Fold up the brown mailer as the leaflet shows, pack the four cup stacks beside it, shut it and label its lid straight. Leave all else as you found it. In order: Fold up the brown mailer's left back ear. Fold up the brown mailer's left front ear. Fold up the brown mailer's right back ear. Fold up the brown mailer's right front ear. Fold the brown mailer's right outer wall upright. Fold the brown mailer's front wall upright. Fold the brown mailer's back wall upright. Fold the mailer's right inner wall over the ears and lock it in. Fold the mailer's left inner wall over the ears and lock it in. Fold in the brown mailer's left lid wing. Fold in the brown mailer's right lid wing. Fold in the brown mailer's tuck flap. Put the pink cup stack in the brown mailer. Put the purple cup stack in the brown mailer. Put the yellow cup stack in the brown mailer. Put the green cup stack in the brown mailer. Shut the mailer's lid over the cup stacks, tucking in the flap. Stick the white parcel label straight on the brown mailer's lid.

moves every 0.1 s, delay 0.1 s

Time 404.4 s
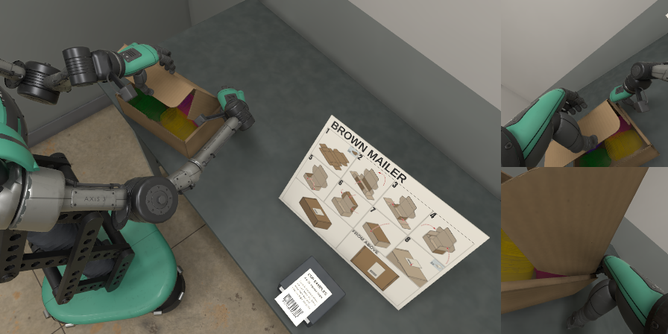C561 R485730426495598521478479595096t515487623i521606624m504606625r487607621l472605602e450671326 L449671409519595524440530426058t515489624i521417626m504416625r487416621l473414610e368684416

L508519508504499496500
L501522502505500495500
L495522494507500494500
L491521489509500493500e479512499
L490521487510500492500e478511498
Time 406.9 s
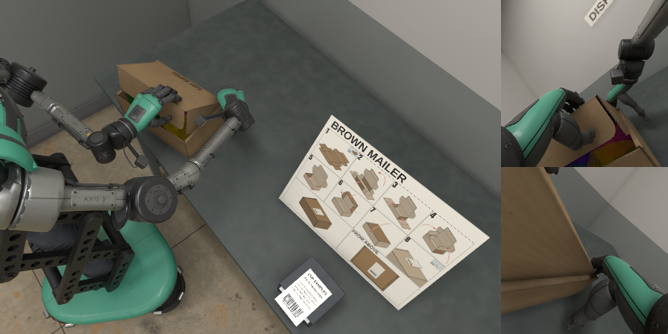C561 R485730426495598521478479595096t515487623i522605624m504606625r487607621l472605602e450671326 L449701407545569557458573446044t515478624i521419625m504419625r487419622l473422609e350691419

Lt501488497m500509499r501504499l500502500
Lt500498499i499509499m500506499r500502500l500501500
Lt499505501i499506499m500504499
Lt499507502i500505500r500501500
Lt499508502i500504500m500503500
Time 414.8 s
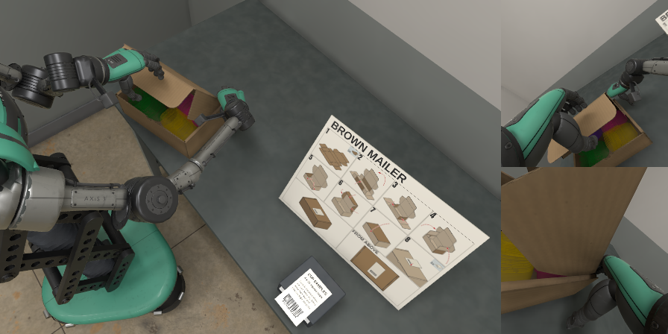C561 R485730426495598521478479595096t515487623i521605624m504606625r487607621l472605602e450671326 L438672401520596521436530429059t515490624i521416625m504416626r487416622l473414609e363688414

L468507477497505503500e473514474
Ri500503499 L482504486e484507485
Ri500504498
Ri500505498 L500500500
hold
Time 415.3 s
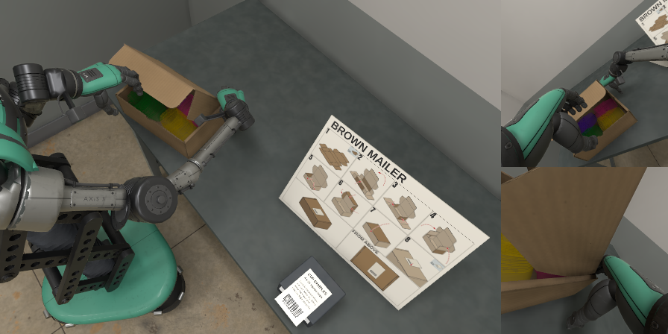C561 R485730426495598521478479595096t515487623i521605625m504606625r487607621l472605602e450671326 L427675393519597518431526432059t515490624i521416625m504416626r487416622l473414609e352694404

hold
Ri500503499
Ri500501499
Ri500501500
hold
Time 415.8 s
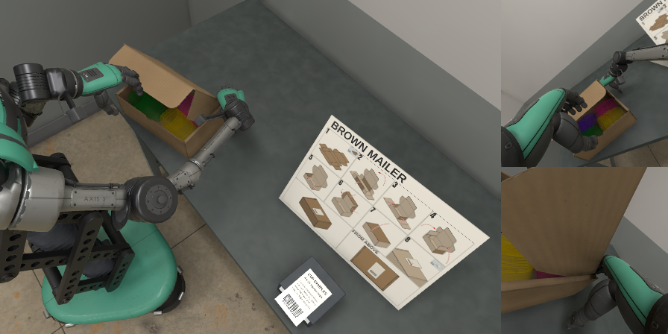C561 R485730426495598521478479595096t515487623i521606624m504606625r487607621l472605602e450671326 L427675394518597518431525432059t515490624i521416625m504416626r487416622l473414609e352694404

hold
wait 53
L498517498501499499500
L496534496503498498500
L494543496503497498500
L494542498502497498500
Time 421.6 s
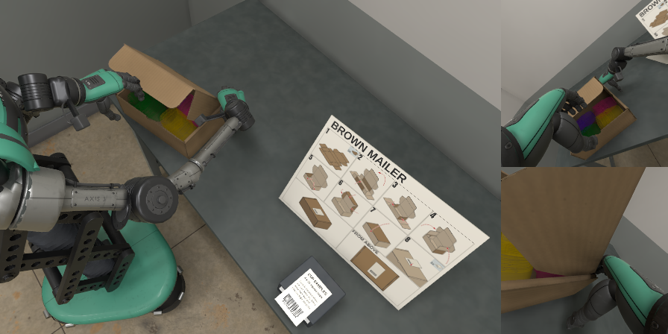C561 R485730426495598521478479595096t515487623i521606624m504606625r487607621l472605602e450671326 L427681393519596520432528432059t515490624i521416625m504416626r487416622l473414609e347695405

L495542501501495499500
L496542504500494500500e481502505
L497539507499493501500e485501504
L498535511498493502500e488501502
L499528517498492502500e491500502
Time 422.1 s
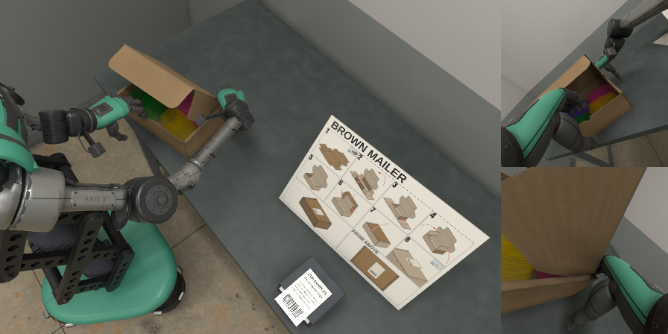C561 R485730426495598521478479595096t515487623i521606624m504606625r487607621l472605602e450671326 L425703394518596523439529426059t515490624i521416625m504416626r487416622l473414609e334697408

L500522520498493502500
L501511514498496501500
L501503505499498500500
hold
hold
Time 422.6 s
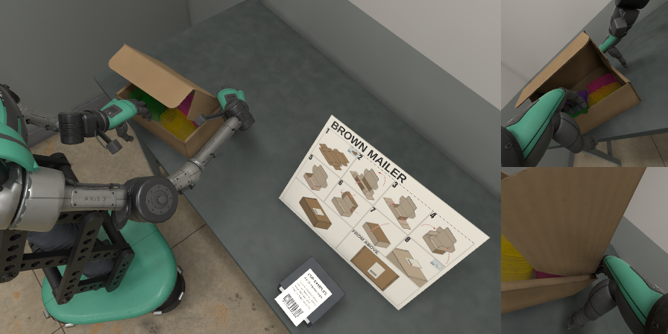C561 R485730426495598521478479595096t515487623i521606624m504606625r487607621l472605602e450671326 L425712401514597521446525420059t515490624i521416625m504416626r487416622l473414609e332697409

hold
Lt516491501i500490499m500496500r500499500
Lt541471495i502471494m500484501r500489500l498497499
Lt554448479i504454483m500459497r498471497l495487495
Lt539431461i505453475m500445484r497453486l491477489
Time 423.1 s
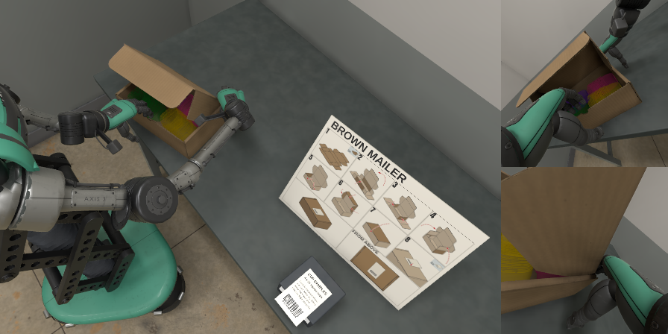C561 R485730426495598521478479595096t515487623i521606624m504606625r487607621l472605602e450671326 L425712401514597521446526420058t542475624i522398623m504406627r487410622l472412609e332697409

Lt499429453i503472482m500454480r496453478l490471482
Lt485452466m500475484r498474485l492476481
Lt487478483i501494493m500488490r499490492
Lt495493495m500494495r499494493
Lt497497498m500495495l499498497
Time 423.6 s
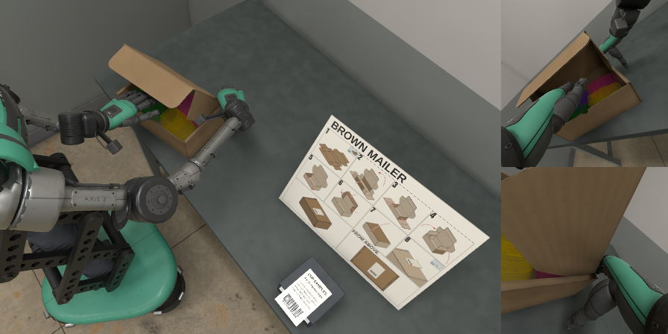C561 R485730426495598521478479595096t515487623i521606624m504606625r487607621l472605602e450671326 L425712401514597521446526420028t559398574i526359600m504351606r483361603l461379587e332697409

L500503507499498499500t497498500m500496497
L502509517496495497500t497500501
L503513524495493495500t498500501
L503513526495492494500t500500501
L503513526495492494500t494498500
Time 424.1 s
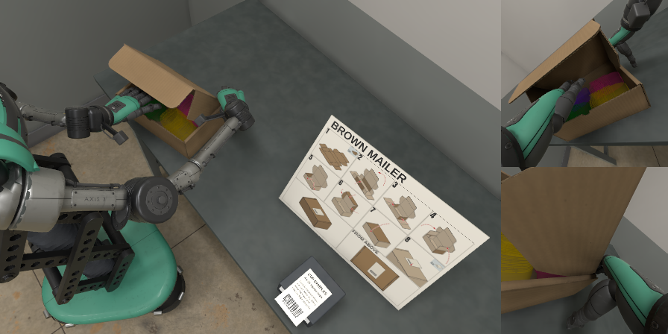C561 R485730426495598521478479595096t515487623i521606624m504606625r487607621l472605602e450671326 L426716408517597518453524415030t556396574i527357597m504346602r482356597l460377585e330696410

L504513526494492495500t499500500
L504513526494492495500t501500500
L504513526495492495500
L502513523496493495500
L501513520497494496500e496498506
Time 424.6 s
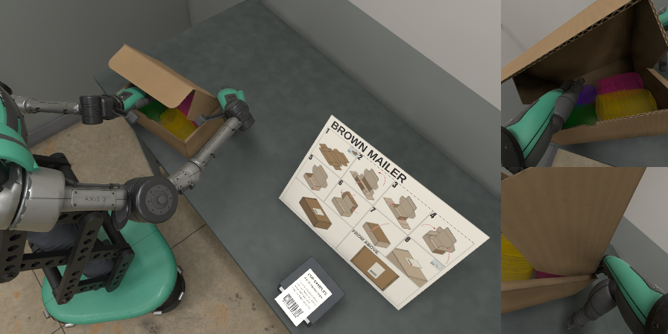C561 R485730426495598521478479595096t515487623i521606624m504606625r487607621l472605602e450671326 L428723421524596511468518407029t556396575i527357596m504347603r482356597l460377585e326696412

L498513515498496497500e495498506
L496513511
L496510506
hold
hold
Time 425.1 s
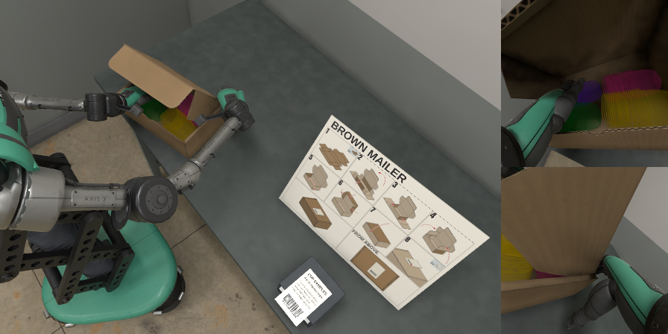C561 R485730426495598521478479595096t515487623i521606624m504606625r487607621l472605602e450671326 L427729427527596509473517405030t556396575i527357596m504347603r482356597l460377585e324695414

hold
hold
hold
hold
hold
L500500500
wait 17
L500502500
L500504500
L500505499
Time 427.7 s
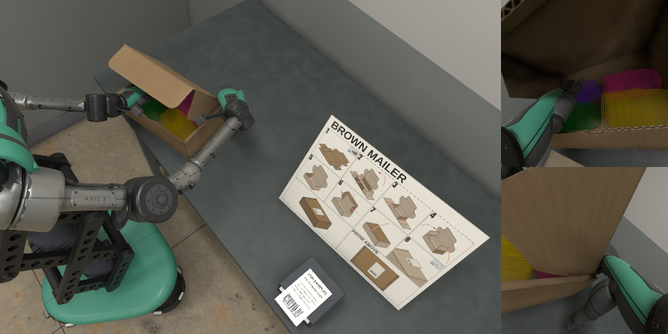C561 R485730426495598521478479595096t515487623i521606624m504606625r487607621l472605602e450671326 L427730427527596510473517405030t556396575i527357596m504347603r482356597l460377585e323695414

L500505499
L500505500
L500505500500499500500
L500505500r500499500
L500500500500500500500m500504503
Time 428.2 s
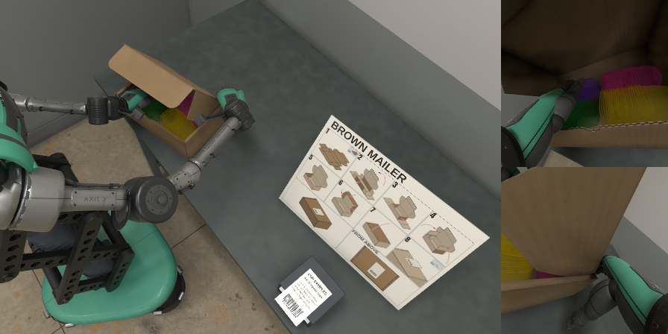C561 R485730426495598521478479595096t515487623i521606624m504606625r487607621l472605602e450671326 L428732427527596510474518405030t556396575i527357596m505346601r483354596l460377585e323695414

Lm500504503r499501502
Lm500504504
Lm500499497r500501501
Lm499498496
Lm499498496
Lm499499496r500500499
hold
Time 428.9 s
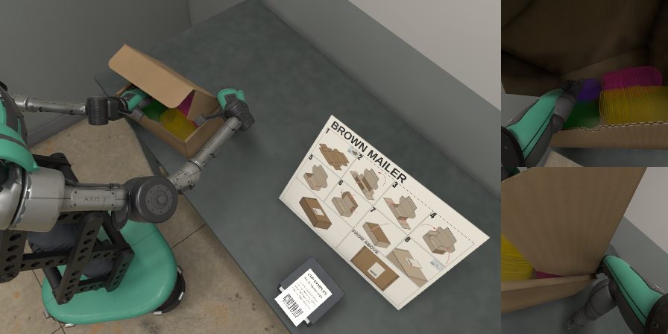C561 R485730426495598521478479595096t515487623i521606624m504606625r487607621l472605602e450671326 L428732427528596511473518405029t556396575i527357596m504347603r482354597l460377585e323695414

Lm500502499r500501501
L500500500499500500500m500499498
Lm500499501
Lr500502502
Lm500501502r500502503
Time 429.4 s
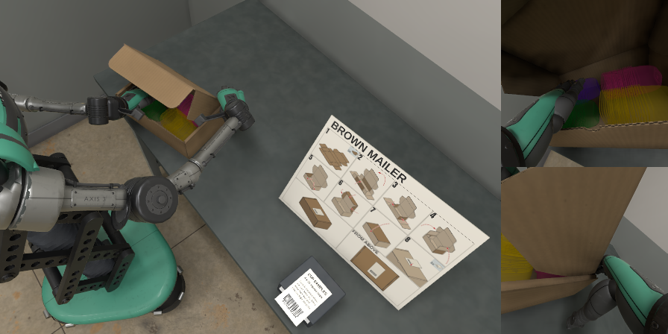C561 R485730426495598521478479595096t515487623i521606624m504606625r487607621l472605602e450671326 L428732427527596510473518405030t556396575i527357596m504346600r482354596l460377585e323695414

hold
Lr500502503
L500500500r500503503
hold
hold
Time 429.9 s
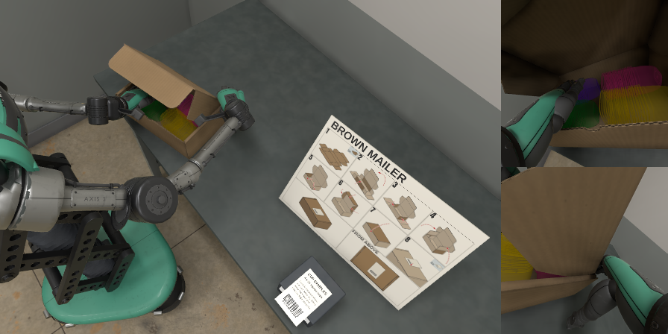C561 R485730426495598521478479595096t515487623i521606624m504606625r487607621l472605602e450671326 L428732427527596510473518405030t556396575i527357596m504347601r483355597l460377585e323695414

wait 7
Lr499502503
hold
L501500500499499495500
L502499500498499489500r499502502
L503499500498498485500
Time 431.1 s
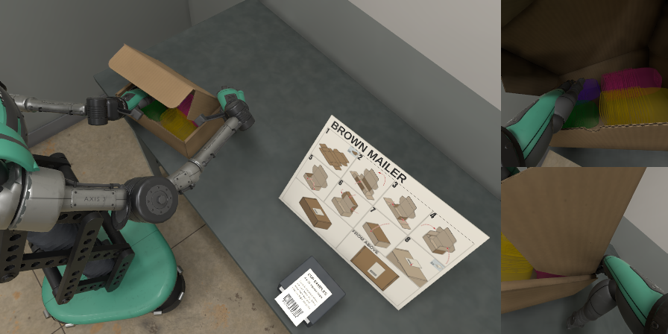C561 R485730426495598521478479595096t515487623i521606624m504606625r487607621l472605602e450671326 L428732427532594510475519405030t556396575i527357596m504347601r482355597l460377585e323695414

L503500499499498483500r500502501
L502501499499498487500l500501501
Lr500502502l500501501
Lr500502502l499501502
Lr500502502
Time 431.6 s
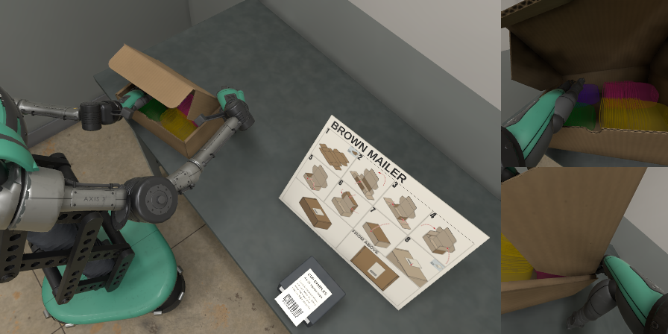C561 R485730426495598521478479595096t515487623i521606624m504606625r487607621l472605602e450671326 L430731427549587511481522404030t556396575i527357596m504347601r482356598l461375582e317695413

hold
Lr500500501l498504504
Ll498504505
Ll498504505
Lr500500499l498505505
Lr500499498l498505506
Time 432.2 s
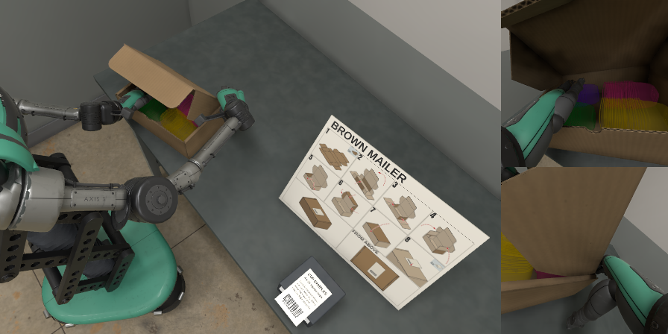C561 R485730426495598521478479595096t515487623i521606624m504606625r487607621l472605602e450671326 L430731427548587511481523404030t556396575i527357596m504347601r482356599l461375583e317695413

hold
Ll497505505
Ll497505505
Ll497504504
Ll497504504
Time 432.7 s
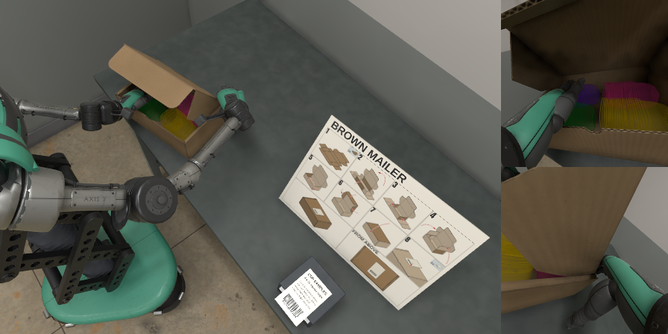C561 R485730426495598521478479595096t515487623i521606624m504606625r487607621l472605602e450671326 L430730427548587511481523405030t556396575i527357596m504347601r482355597l460376584e317695413

hold
L500502499498500499500
hold
Ll498505505
hold
hold
Ll498506506
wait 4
L502503498l498506506
L503503497
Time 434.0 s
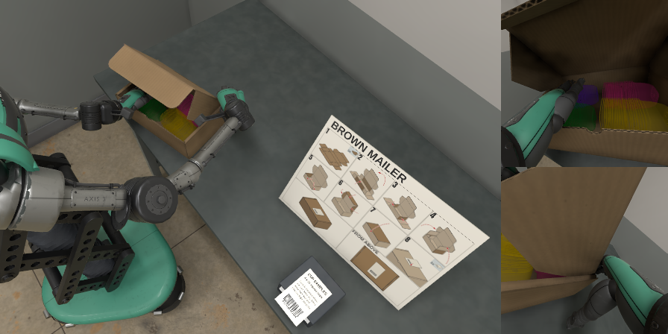C561 R485730426495598521478479595096t515487623i521606624m504606625r487607621l472605602e450671326 L430730427548587511481523405030t556396575i527357596m504347601r482355597l460377585e317695413

L505503496
L507504494
L508504493
L508503493
L508503493l500507507
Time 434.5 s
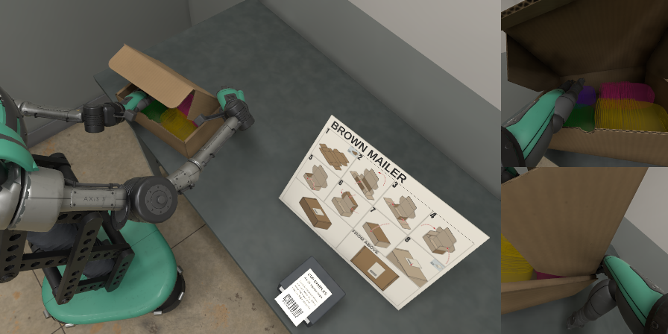C561 R485729426495598521478479595096t515487623i521606624m504606625r487607621l472605602e450671326 L432731425548587512481523405030t556396575i527357596m504347601r482355597l458377584e320695411

L507503494
L505503496l501507507
hold
hold
Ll501507507
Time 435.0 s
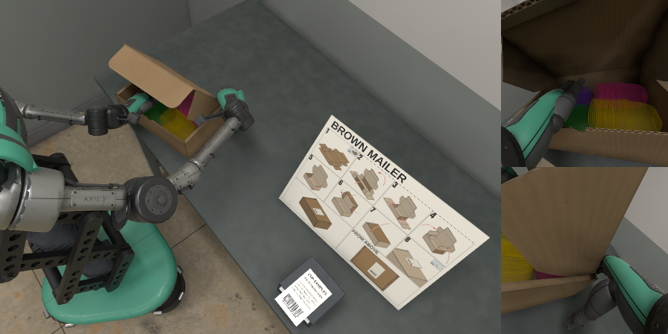C561 R485730426495598521478479595096t515487623i521606624m504606625r487607621l472605602e450671326 L434730424548587512481523405030t556396575i527357596m504347601r482355597l459377585e322696410

hold
hold
hold
Ll501507507
hold
hold
Ll500507507
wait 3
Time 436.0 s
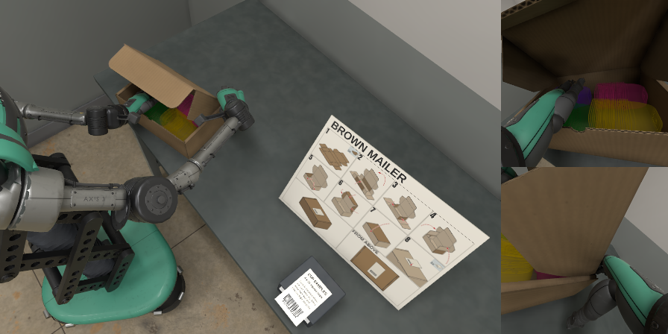C561 R485729426495598521478479595096t515487623i521606624m504606625r487607621l472605602e450671326 L434730424548587512481523405030t556396575i527357596m504347601r482355597l460378586e322696410

hold
Ll500507507
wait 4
Ll500506507
hold
Ll499506507
Ll499507507
Ll499509509
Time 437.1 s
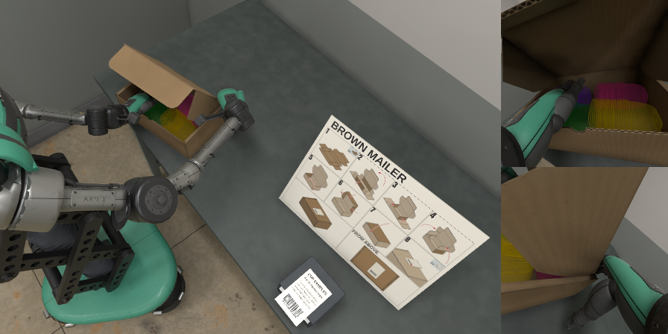C561 R485730426495598521478479595096t515487623i521606624m504606625r487607621l472605602e450671326 L434730424548587512481523405030t556396575i527357596m504347601r482355597l461377585e322696410

Ll499507506
Ll499508508
Ll499507507
Ll499505505
Ll499507506
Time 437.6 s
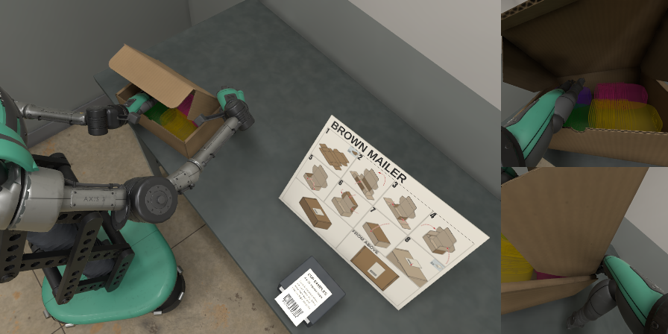C561 R485729426495598521478479595096t515487623i521606624m504606625r487607621l472605602e450671326 L434730424548587512481523405030t556396575i527357596m504347601r482355597l460378586e322696410

hold
Ll499506505
hold
hold
Ll500505505
hold
hold
hold
Ll499505506
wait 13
Ll499506505
hold
Ll499506506
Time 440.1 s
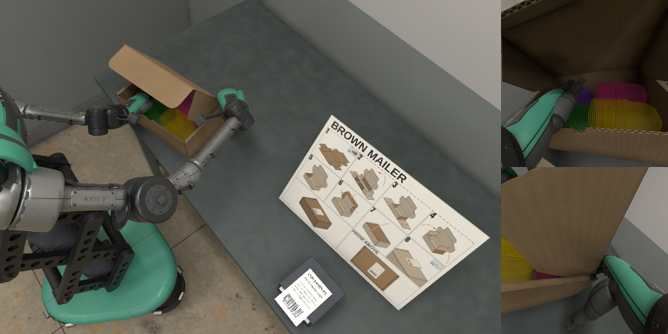C561 R485730426495598521478479595096t515487623i521606624m504606625r487607621l472605602e450671326 L434731423548587512481523405030t556396575i527357596m504347601r482355597l460377585e322696410

L501501499l499506506
L500499500
L497498502498501504500
L493500505499501510500
L491501507499502514500l500504504e505499508
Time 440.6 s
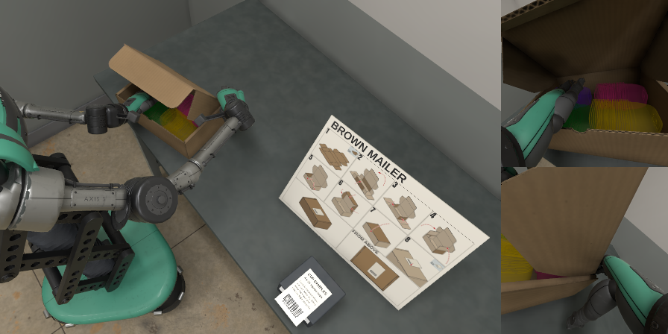C561 R485730426495598521478479595096t515487623i521606624m504606625r487607621l472605602e450671326 L434730424546588511480522405030t556396575i527357596m504347601r482355597l460380587e322696410

L490502508499502514500
L491503508499501511500
L493504506498501506500l500496496
L496504504498501503500r500500501l500494495
L498503502m500501502l500494495
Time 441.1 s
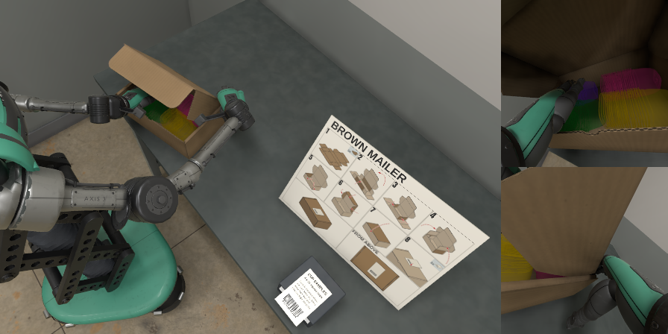C561 R485730426495598521478479595096t515487623i521606624m504606625r487607621l472605602e450671326 L429732427528596509473516405030t556396575i527357596m504347601r484355597l460383591e324696413

L501502500m500501502r498502502
L505502497r497501500l500499498
L508502495
L509502494r498503503
L508501494498500497500r499502503
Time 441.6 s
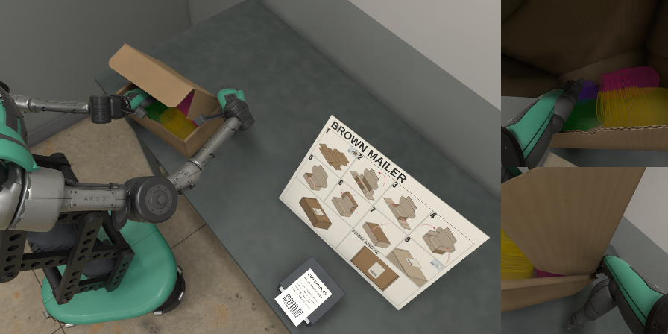C561 R485730426495598521478479595096t515487623i521606624m504606625r487607621l472605602e450671326 L430732427527596509473516405030t556396575i527357596m503345600r482353594l460378587e326696413

L508500494497500492500l500498498
L507499494497499487500r500503504
L506498495496499484500r500505506
L504498496496500487500m501502502r501506507l500498498
hold
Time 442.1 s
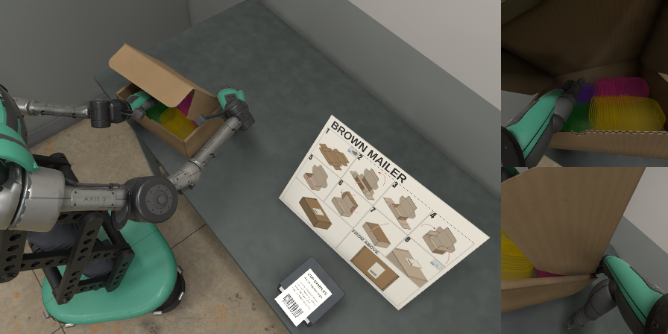C561 R485730426495598521478479595096t515487623i521606624m504606625r487607621l472605602e450671326 L434731424541591507477518404030t556396575i527357596m504346602r481352594l460377585e324696411

L502501498499500498500m500500499r501507508
Lr501507508l499500500
Lr501507508
L500502499l499499498
hold
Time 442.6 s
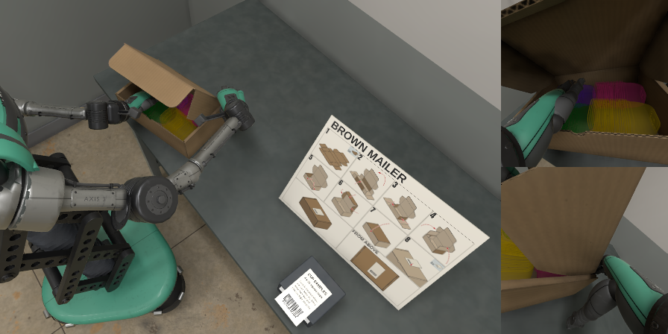C561 R485730426495598521478479595096t515487623i521606624m504606625r487607621l472605602e450671326 L434730424546588507479518404029t556396575i527357596m505347602r482354596l460376585e322696411

Lr500507507
Lr500507507l500500499
Lr500507507
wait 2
Ll500499498
Lr499506507
hold
Ll499499497
Lr499506506l499499497
Lr499505505l499498496
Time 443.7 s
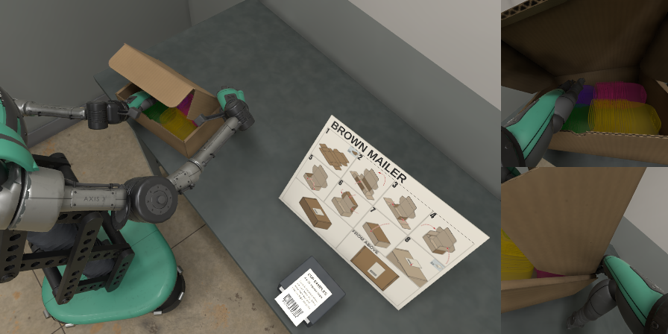C561 R485730426495598521478479595096t515487623i521606624m504606625r487607621l472605602e450671326 L434730424546588507479519404029t556396575i527357596m505347602r483355598l460378586e322696411

Ll499497495
Lr499506506l499497494
Ll499496493
Ll499496492
Ll499498497
Ll500500499
Ll500501501
hold
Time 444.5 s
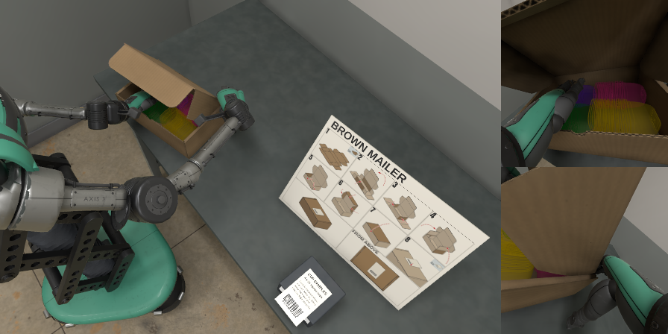C561 R485730426495598521478479595096t515487623i521606624m504606625r487607621l472605602e450671326 L434730424546588507479519404029t556396575i527357596m505347602r483355597l460375583e322696411

hold
Ll500500499
Ll500500499
L501502498497501499500
L502502497497500494500l500499498
L503501496497499490500l499499497
L504502495497500492500r499506507l499499497
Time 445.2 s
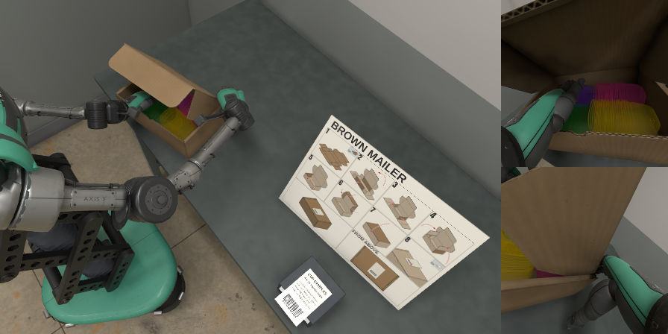C561 R485730426495598521478479595096t515487623i521606624m504606625r487607621l472605602e450671326 L435730424549587507479519404029t556396575i527357596m505347602r482355597l461378587e321696411

L505503494l499500497e501500502
hold
L503503497r500505505l499501498
Ll500500499
Ll500498500
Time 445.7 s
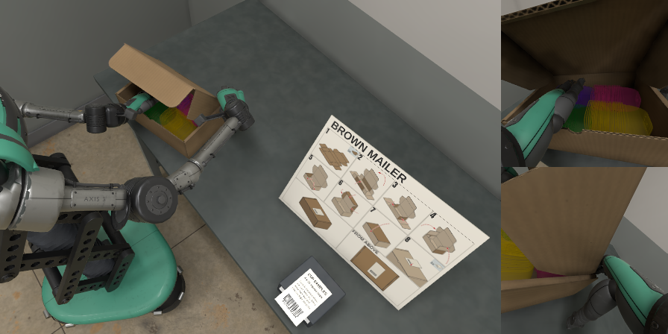C561 R485730426495598521478479595096t515487623i521606624m504606625r487607621l472605602e450671326 L436730423554584506481519404029t556396575i527357596m505347602r482355598l460378584e321696411

Lr500506506l500498500
Ll500500502
Ll500502502
Ll500501501
Ll500502502
Lr500505505l500501501
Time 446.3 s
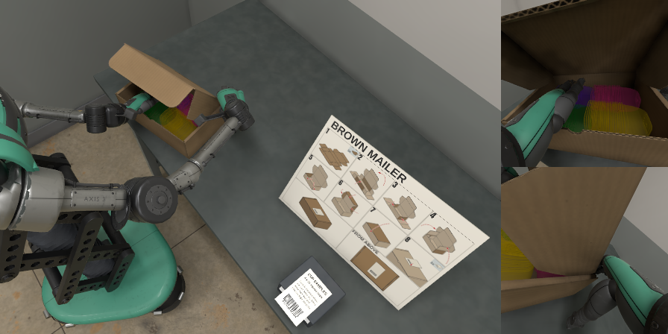C561 R485730426495598521478479595096t515487623i521606624m504606625r487607621l472605602e450671326 L436729423555584506481519404029t556396575i527357596m505347602r482356598l460377585e321696411

hold
Ll500501501
hold
L501501500r500504504
L500499500
L495492496500503504500l500501501
L488484489502506511500l500500501
L485475477505509514500r500499499l500499500
L484471465507511513500r500496496
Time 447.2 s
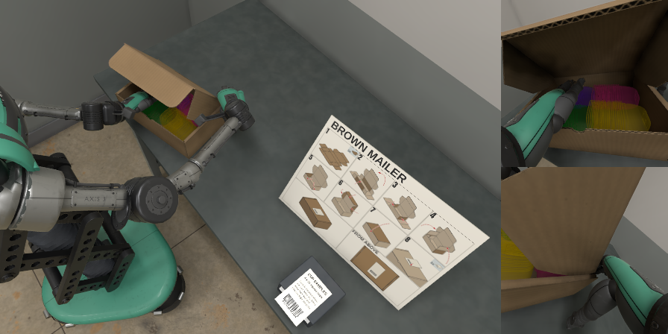C561 R485730426495598521478479595096t515487623i521606624m504606625r487607621l472605602e450671326 L433726421549587505476519405029t556396575i527357596m505347602r482360602l460378586e320696411

L484468457508511512500l500499499
L485468456508511512500r500497497l500499498e510502491
L490477468506508509500
L496490486503504504500
Ll500499499
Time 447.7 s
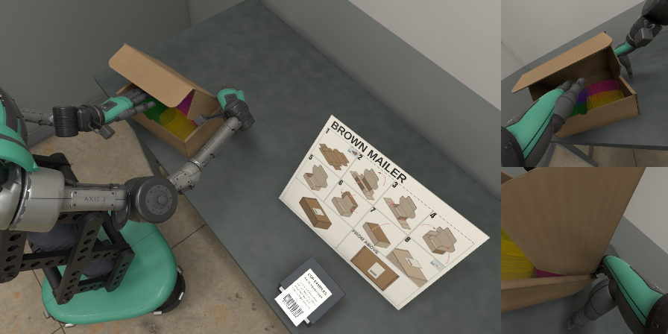C561 R485729426495598521478479595096t515487623i521606624m504606625r487607621l472605602e450671326 L425712402531595510455524414029t556396575i527357596m505347602r482355597l460377586e323696408

hold
hold
Lt506504501i499502503m500501501
Lt521524515i498511513m500508509r501503504
Lt519554533i496520519m499521516r502513512l502504505
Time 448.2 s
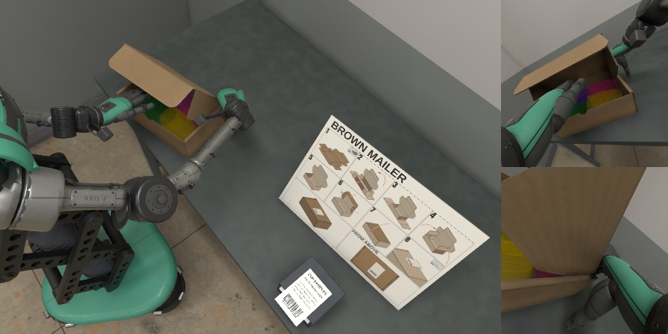C561 R485730426495598521478479595096t515487623i521606624m504606625r487607621l472605602e450671326 L425712401530595510454524414030t556397575i527357597m505347602r482355597l460376585e323696407

Lt493581546i495529522m499533519r504520517l506510511
Lt448592537i496528517m499534515r504525517l509513513
Lt446568519m500523508r503524513l509514512
Lt461539503m500515504r502519508
Lt486516497m500507501l503506504
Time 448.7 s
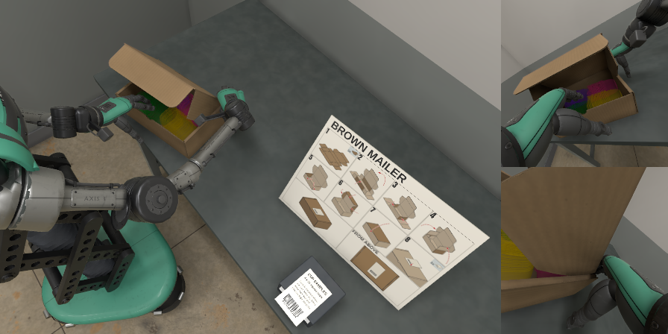C561 R485730426495598521478479595096t515487623i521606624m504606625r487607621l472605602e450671326 L425712401530595510454524414093t535497626i521391623m504386624r487382618l469389598e323696407

Lt491506498
Ll501502501e506499514
Ll501500501e515495532
Lt498500500e521491542
L500499501e524488542
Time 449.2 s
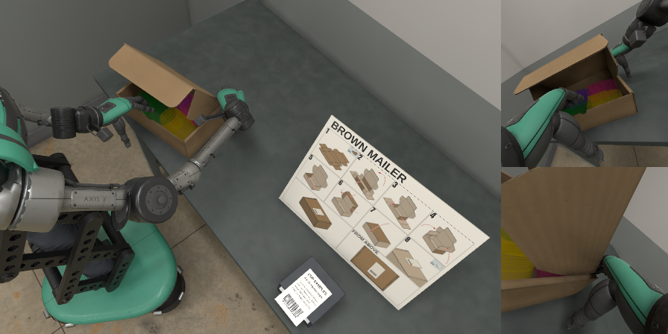C561 R485730426495598521478479595096t515487623i521606624m504606625r487607621l472605602e450671326 L425712401530595510454524414096t516512623i521394624m504393625r488393622l472396602e326696414

L500499501e525485540
Le526483537
L500499501e526480534
Le526478531
Le527476528
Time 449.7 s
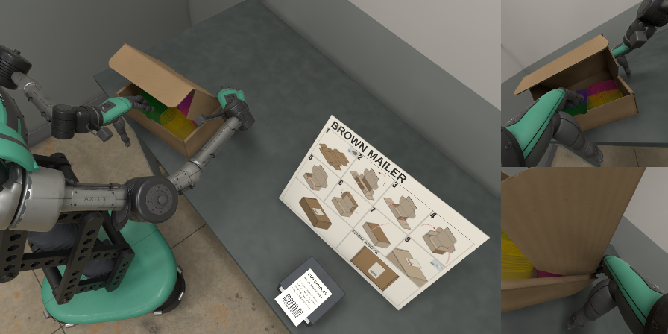C561 R485730426495598521478479595096t515487623i521606624m504606625r487607621l472605602e450671326 L425712401530595510454524414096t515512623i521394624m504393625r488393622l473397603e339688434

L501499500500500500500e528475525
L501499501e528474522
Le528472519
Le528470517
Le528469514
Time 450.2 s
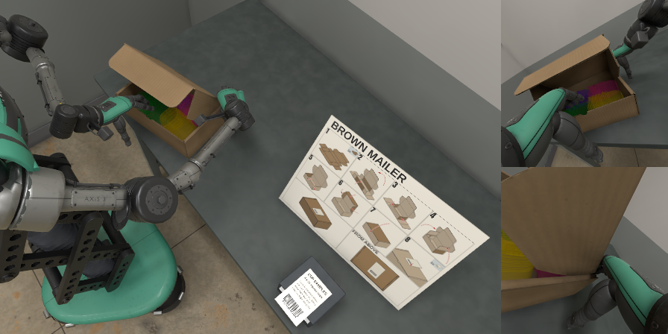C561 R485730426495598521478479595096t515487623i521606624m504606625r487607621l472605602e450671326 L425712401531595510454524414096t515512623i521394624m504393625r488393622l473397603e353674447

L500499500e528468511
Le528466508
L501498500t500499500i500501500m500501500r500501500l499501501e529464504
L498492487502501502500t500494501i500507501m500507500r500507500l500506503e534470494
L494483468505504505500t500489501i500512501m500512500r500512500l500510505e551463477
